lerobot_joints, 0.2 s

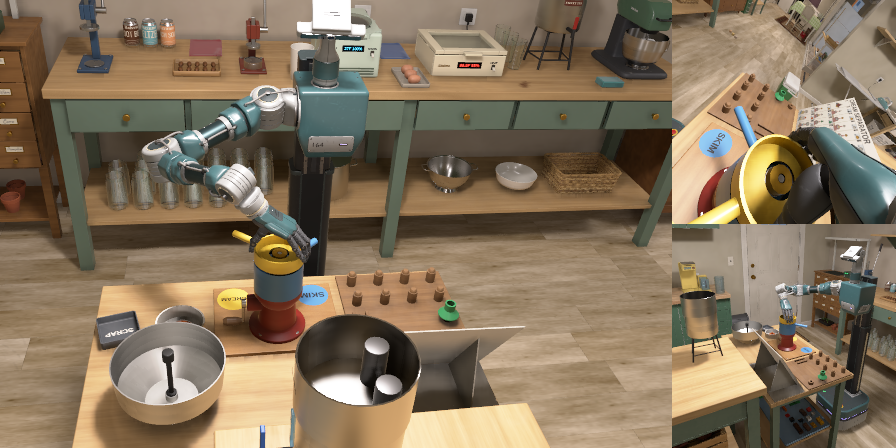R joints 68 58 -58 100 106 -77 -44, 507 -170 251, 1 0 -100, 14 99 0, 96, tips 17 -22 117, 22 113 120, 4 110 124, -12 106 121, -28 101 104. Torso joints 694. Base. Camera 1783 -324 1209, -81 18 -56, 17 98 8
{"j1.pos": 67.8, "j2.pos": 58.0, "j3.pos": -57.8, "j4.pos": 99.9, "j5.pos": 105.8, "j6.pos": -77.4, "j7.pos": -44.2, "grip.pos": 100, "thumb_x.pos": 16.8, "thumb_y.pos": -21.7, "thumb_z.pos": 117.4, "index_x.pos": 21.8, "index_y.pos": 113.1, "index_z.pos": 119.9, "middle_x.pos": 3.8, "middle_y.pos": 110.0, "middle_z.pos": 124.5, "ring_x.pos": -12.4, "ring_y.pos": 106.0, "ring_z.pos": 121.0, "little_x.pos": -28.0, "little_y.pos": 101.4, "little_z.pos": 103.9, "t1.pos": 693.9, "forward.pos": 0.0, "left.pos": 0.0, "turn_left.pos": 0.0}

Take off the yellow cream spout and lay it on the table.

{"j1.pos": 69.3, "j2.pos": 58.0, "j3.pos": -57.7, "j4.pos": 100.0, "j5.pos": 106.4, "j6.pos": -78.5, "j7.pos": -43.3, "grip.pos": 100, "thumb_x.pos": 12.8, "thumb_y.pos": -19.7, "thumb_z.pos": 117.4, "index_x.pos": 20.7, "index_y.pos": 103.2, "index_z.pos": 122.9, "middle_x.pos": 4.8, "middle_y.pos": 98.0, "middle_z.pos": 126.4, "ring_x.pos": -12.3, "ring_y.pos": 103.4, "ring_z.pos": 121.7, "little_x.pos": -28.5, "little_y.pos": 103.2, "little_z.pos": 102.8, "t1.pos": 695.0, "forward.pos": 0.0, "left.pos": 0.1, "turn_left.pos": 0.0}
